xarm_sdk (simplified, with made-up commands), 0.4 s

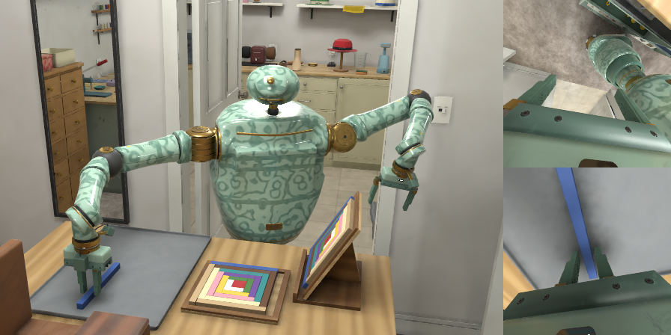R 478 -585 30, 0 -1 -100, 42 91 -1, 28. L 259 361 111, -22 -15 -96, -21 -96 19, 110. Base. Camera 1760 -455 806, -92 21 -33, 22 98 2
right.set_servo_cartesian([477.9, -585.4, 30.0, -179.7, 0.2, 154.9])
right.set_gripper_position(220)
left.set_servo_cartesian([259.0, 361.1, 111.1, 168.6, 10.6, -14.6])
left.set_gripper_position(850)
base.move(0.0, 0.0, 0.0)

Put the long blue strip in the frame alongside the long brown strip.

right.set_servo_cartesian([478.3, -585.5, 29.5, -179.7, 0.3, 154.8])
right.set_gripper_position(73)
left.set_servo_cartesian([259.2, 361.2, 110.9, 168.6, 10.6, -14.6])
base.move(0.1, -0.2, 0.0)
